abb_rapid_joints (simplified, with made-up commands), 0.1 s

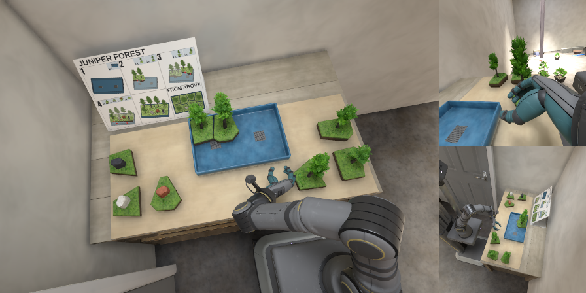R joints -14 25 39 127 108 -86 37, 398 119 132, 79 -14 -59, -18 -98 0, 28, tips 13 19 105, 18 60 106, 3 60 105. Torso joints 499. Base. Camera 181 282 961, 37 1 -93, -15 -99 -7
MoveAbsJ [-14.3,25.1,39.3,126.5,108.0,-85.8,37.4], v10, fine, tool0;
g_MoveTo 27.9;
Set_thumb [13.2,19.1,104.7];
Set_index [18.1,59.5,105.5];
Set_middle [3.3,59.8,105.2];
Set_torso [498.9];
Set_base [0.0,0.0,0.0];

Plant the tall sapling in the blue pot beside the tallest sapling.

MoveAbsJ [-12.2,20.6,40.0,134.3,116.9,-85.7,43.8], v400, fine, tool0;
g_MoveTo 28.1;
Set_thumb [13.2,19.2,104.7];
Set_middle [3.4,59.7,104.6];
